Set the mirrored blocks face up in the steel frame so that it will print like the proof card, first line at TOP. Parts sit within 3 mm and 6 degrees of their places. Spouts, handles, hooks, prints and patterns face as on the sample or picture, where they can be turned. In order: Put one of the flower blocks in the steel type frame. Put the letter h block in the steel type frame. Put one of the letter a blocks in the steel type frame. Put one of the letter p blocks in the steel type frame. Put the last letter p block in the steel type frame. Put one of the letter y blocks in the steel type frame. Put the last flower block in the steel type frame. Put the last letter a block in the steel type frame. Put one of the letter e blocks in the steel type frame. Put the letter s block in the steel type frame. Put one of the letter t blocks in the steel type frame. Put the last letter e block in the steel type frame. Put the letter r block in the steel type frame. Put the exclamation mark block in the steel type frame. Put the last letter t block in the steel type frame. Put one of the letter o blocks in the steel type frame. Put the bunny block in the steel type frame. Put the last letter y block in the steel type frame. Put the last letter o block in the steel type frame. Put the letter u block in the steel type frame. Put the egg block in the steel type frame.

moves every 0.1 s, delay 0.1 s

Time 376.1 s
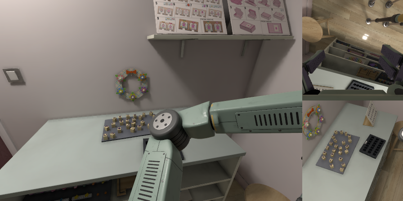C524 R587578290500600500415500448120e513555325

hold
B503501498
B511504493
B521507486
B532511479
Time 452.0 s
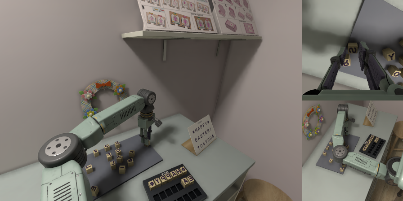C524 R494616386500600500443500418031e440569315

R500507500
R500503500500500500469
hold
hold
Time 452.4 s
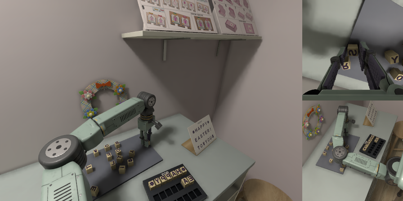C524 R494620386500600500443500417029e439571315

hold
hold
hold
R500499500
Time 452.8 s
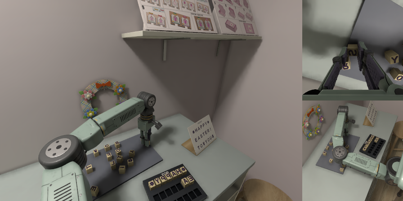C524 R494620386500600500443500418024e439571315

R500492500
R501483498
R506473491500496500500
R511469481501491500500
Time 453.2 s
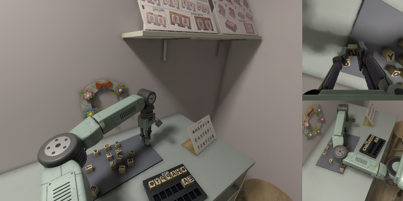C524 R494614385500600500444500417023e440569315

R518475468501484501500
R524485458501478500500
R527492454501476500500
R528496452501476500500
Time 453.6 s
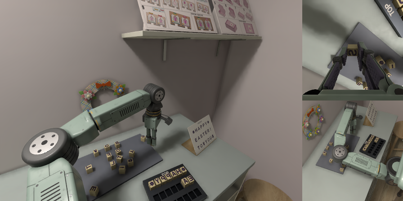C524 R502605373499600503464502407023e437562311

R528498450501475500500
R528500451501475499500
R529502452501475499500
R528505453501476499500
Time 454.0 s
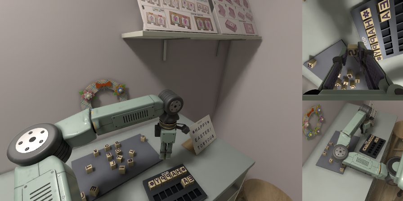C524 R516604349497600505506506400023e435555308

R526509455501478499500
R523511461501480499500e509500507
R516513473500486499500e508515513
R509513484500492499500e504515510
